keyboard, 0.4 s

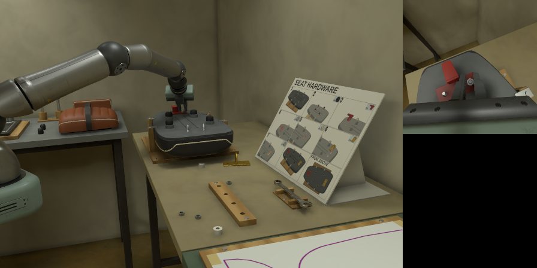R -90 296 1624, 5 76 65, 100 0 -8, 14. Base. Camera 418, -1 25 97, 100 4 0

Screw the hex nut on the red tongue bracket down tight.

> q3 x14
